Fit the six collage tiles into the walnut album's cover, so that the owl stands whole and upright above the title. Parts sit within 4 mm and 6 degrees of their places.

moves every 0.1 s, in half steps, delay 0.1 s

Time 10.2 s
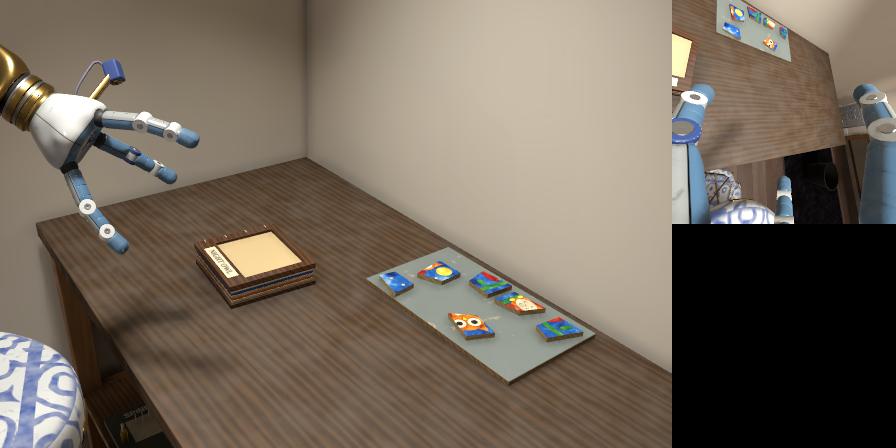C528 R450584432582557493510474404142t500418647i571541647m429541647e384504371

hold
B502498505
B507493519
B514487537
B520483551
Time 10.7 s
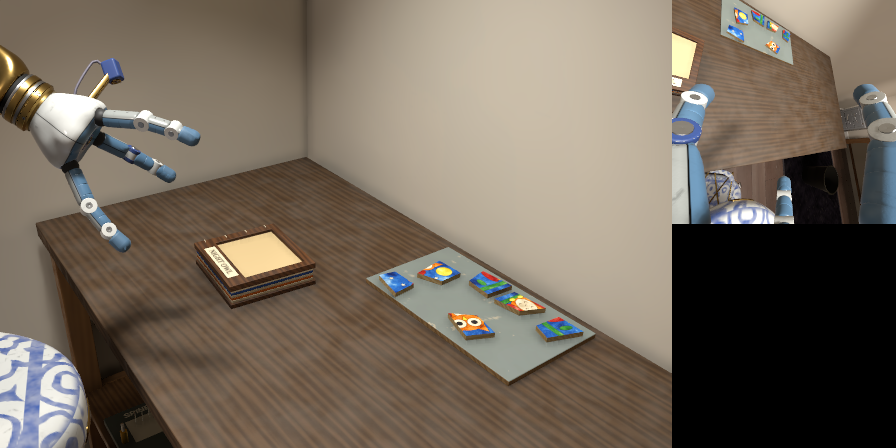C528 R450584434582557496513474404142t500418647i571541647m429541647e386504370

B525480561
B525479563
B524480560
B520483551
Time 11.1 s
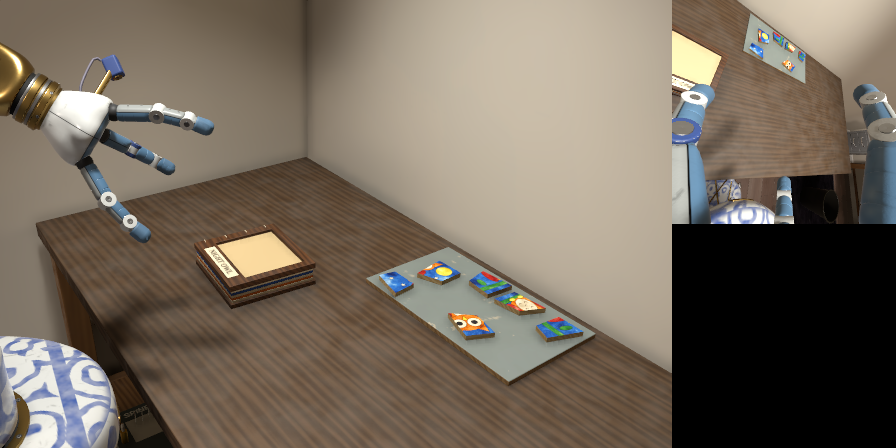C528 R451584441581557511530474408142t500418647i571541647m429541647e399504367

B514488536
B506495516
hold
hold
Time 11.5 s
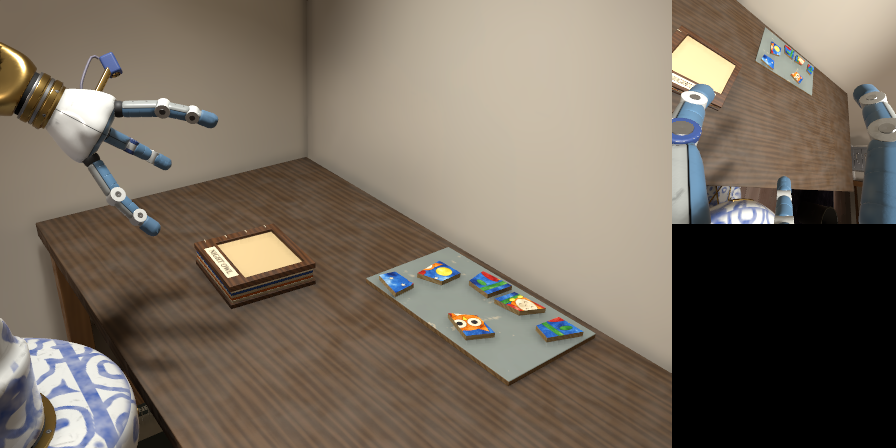C528 R451584445580557518538474411142t500418647i571541647m429541647e407504367

hold
hold
hold
hold
hold
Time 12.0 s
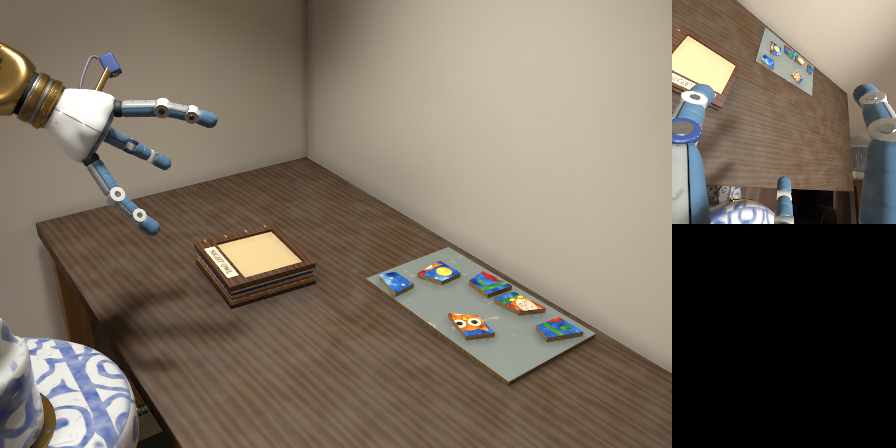C528 R451584445580557518538474411142t500418647i571541647m429541647e407504367

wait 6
R503498509503500500500
R512492530511500500500
R525484562524498502500
R541474593537496504500
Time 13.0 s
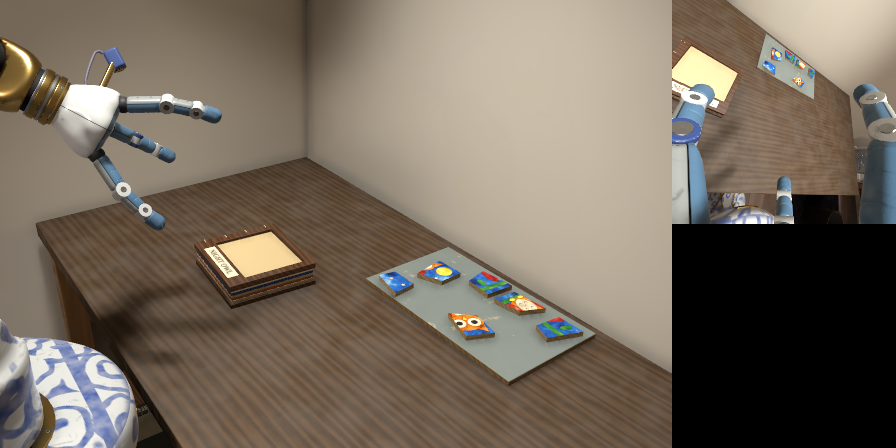C528 R453583450580556521538479410142t500418647i571541647m429541647e407504368

R556464618547492503500
R574458634554490504500
R591454640555486509500
R610458633552482511500
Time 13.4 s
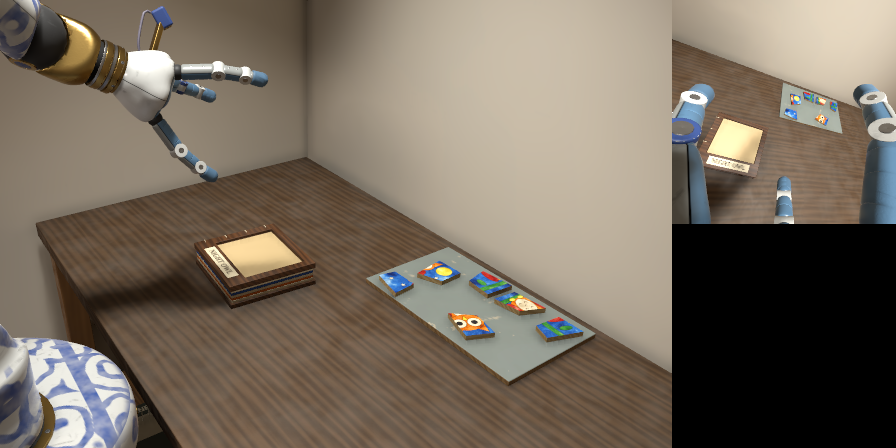C528 R466575476577549542542511410142t500418647i571541647m429541647e408503379

R623470615545480515500
R633488586532482519500
R643514549519484523500
R647538507505490528500
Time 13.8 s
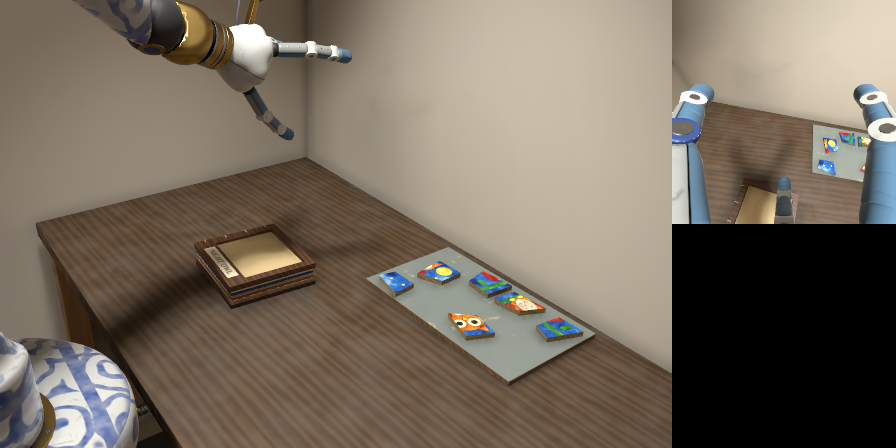C528 R492570498565544562547540421142t500418647i571541647m429541647e416504395

R647562463489498532500
R641572427479506531500e573528536
R626576400474514530500e573528522
R611572381471522528500e563526514
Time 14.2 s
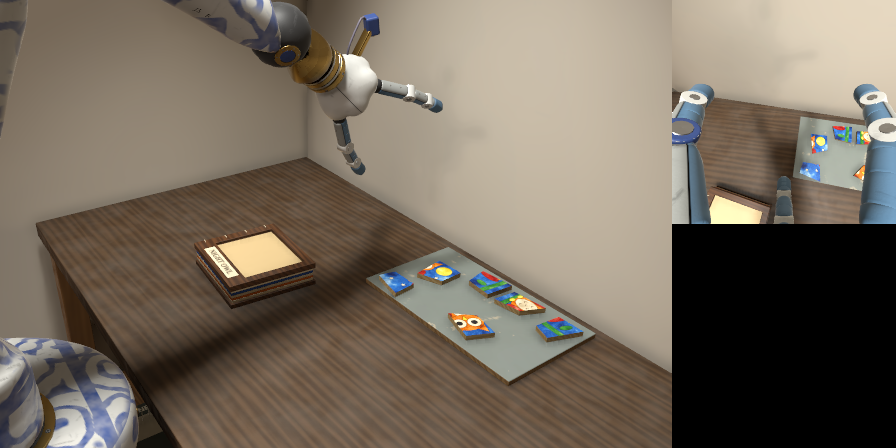C528 R522585488554564555536542417142t500418647i571541647m429541647e430510407

R587562385472522523500e551524513
R564546401475520518500e538518508
R540528432483514511500e522512506
R519514465490508504500e510506505
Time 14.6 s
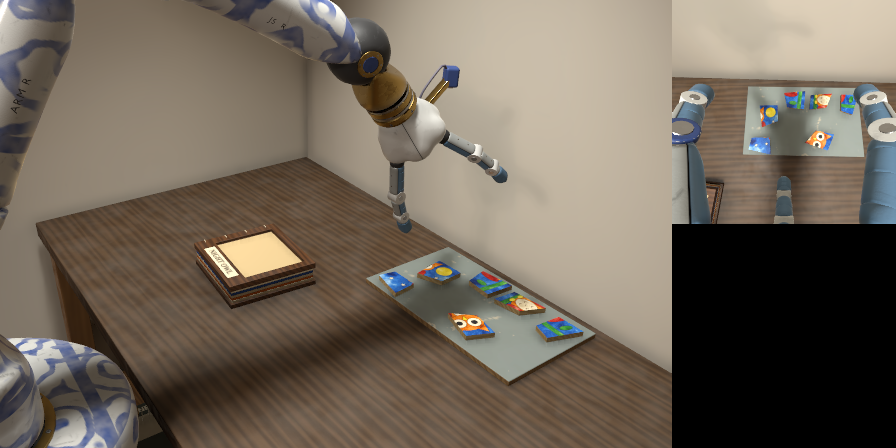C528 R538597464549581534517529406142t500418647i571541647m429541647e442515408

R505504490
hold
hold
hold
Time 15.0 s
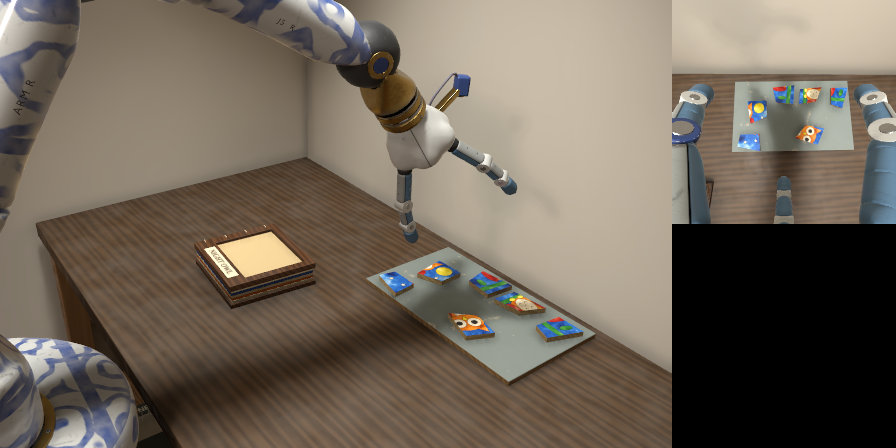C528 R540598462549582530514527405142t500418647i571541647m429541647e443516409

hold
hold
R499498501
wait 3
R500510500497498500500t500506500i495497500m505497500
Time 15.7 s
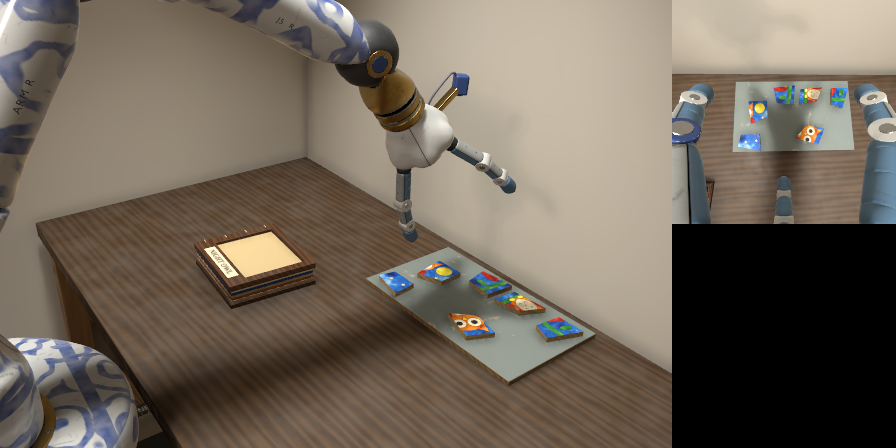C528 R539598462549582530514527405142t500418647i571541647m429541647e443516409

R499522501494492500500t500511500i490494500m510494500
R494534506487486501500t500511500i490494500m510494500
R493540507483480502500t500509500i491495500m509495500
R491542511480474502500t500507500i491495500m509495500
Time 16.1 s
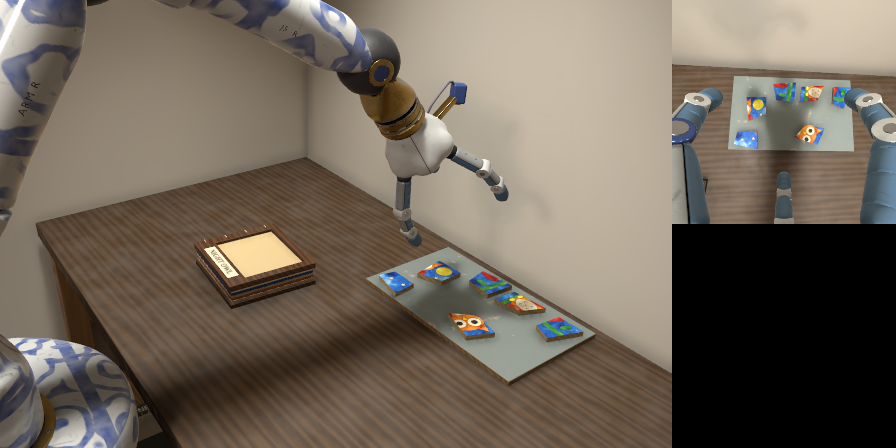C528 R539602462547584529520522404127t500428647i562536647m438536647e445517410

R490540510477470502500t500506500i491495500m509495500
R487534512477468502500t500505500i491495500m509495500
R487530512479468504500t500506500i491495500m509495500
R488526511480468505500t500507500i490494500m510494500
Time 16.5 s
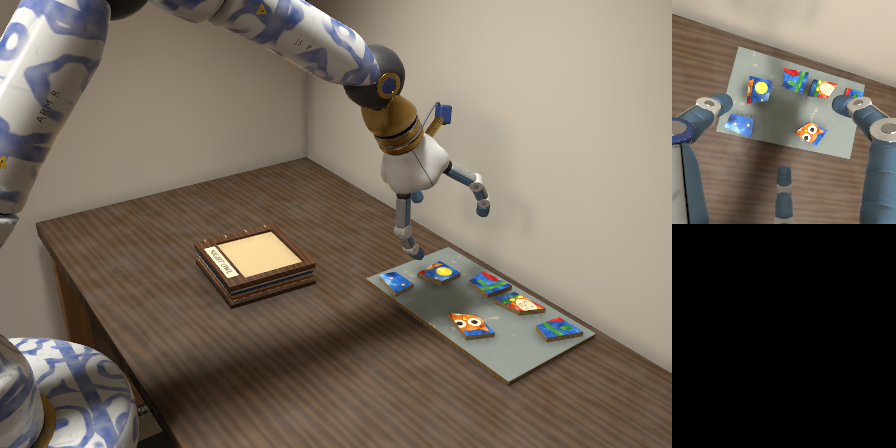C528 R537611464539589524540507408106t500436647i552530647m448530647e449521414

R487524512480468505500t500508500i490494500m510494500
R487522512480466505500t500508500i490494498m510494498
R488520514482466504500t500508500i490494493m510494493
R488520511483466505500t500508500i491495490m509495490
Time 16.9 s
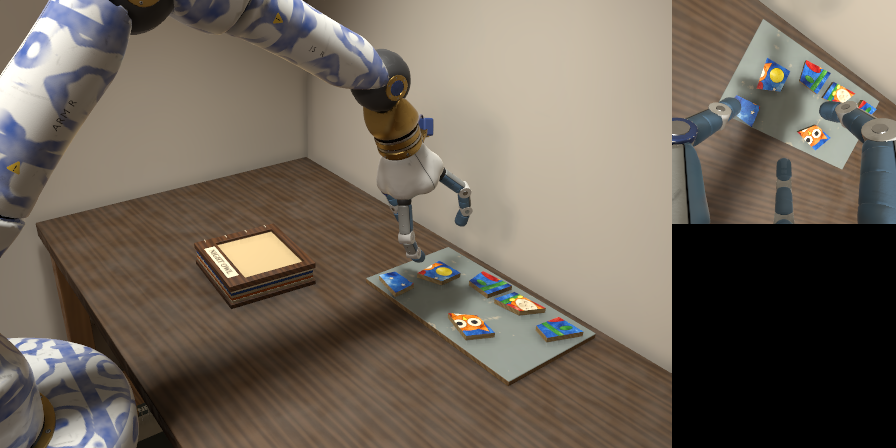C528 R534616467530593519561496421082t500445647i540523647m460523647e453524416

R487522512483466508500t500508499i496498494m504498494
R488522511484466507500t500511494i498499496m502499496
R488522511484464507500t500512490
R488520511486464508500t500508499i492495496m508495496
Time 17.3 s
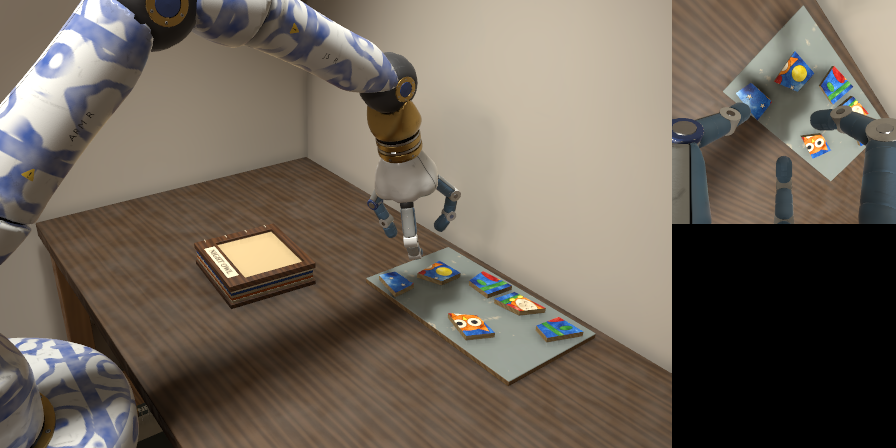C528 R531621469522597513579491440062t500456645i532518638m468518638e457529419

R487522512487466510500t500499500i499500499m501500499
R487526512487466510500t500501497
R487528512487464510500t500505497i496498499m504498499
R488534511490464510500t500501498i502501501m498501501
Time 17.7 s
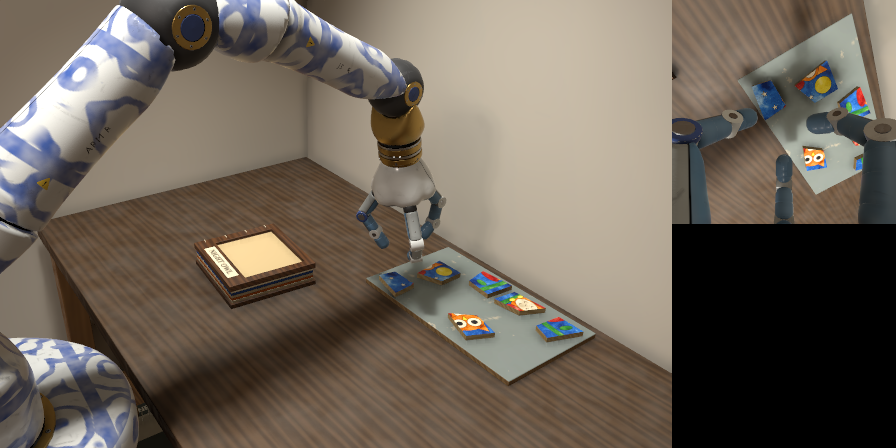C528 R528626472512599508593491464054t500462641i529517636m471517636e461534421

R490536510491466511500t500500498
R491538508493470510500
R493540507494474508500
R494532506496482504500
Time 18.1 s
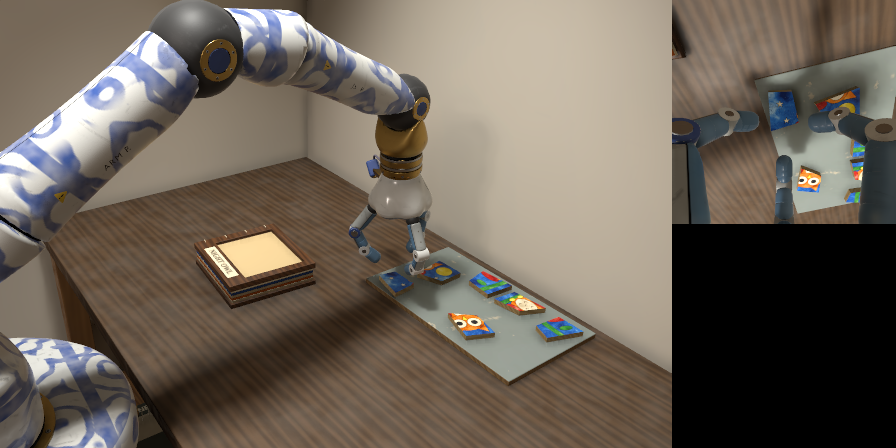C528 R526633474503600502599497489054t500465637i530518637m470518637e466542424

R497520503497490503500
R499510501
hold
hold
